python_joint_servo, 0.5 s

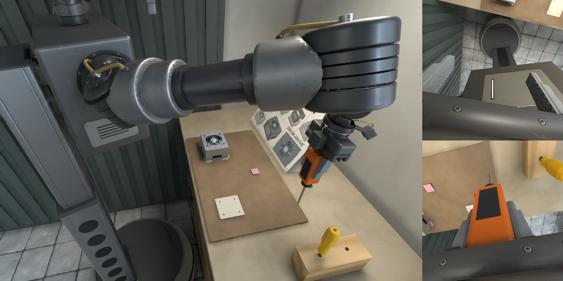R joints 123 55 -133 95 -79 25 -37, 463 -473 266, -17 7 -98, -32 -95 -1, 42. L joints 168 14 -105 115 -46 69 -170, 270 58 593, 0 0 -100, -35 -94 0, 110. Torso joints 827. Base. Camera 1 -700 703, 42 66 -62, 85 -53 1
right.servo_j([2.138, 0.953, -2.320, 1.661, -1.377, 0.442, -0.654])
right.gripper.move(0.042)
left.servo_j([2.941, 0.241, -1.840, 2.008, -0.802, 1.212, -2.969])
left.gripper.move(0.110)
torso.move(0.827)
base.move(0.000, 0.000, 0.000)

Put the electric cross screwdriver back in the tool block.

right.servo_j([2.086, 0.913, -2.486, 1.163, -1.406, 0.555, -1.117])
right.gripper.move(0.030)
left.servo_j([2.939, 0.243, -1.838, 2.013, -0.801, 1.208, -2.966])
torso.move(0.828)
base.move(0.000, 0.000, -0.001)
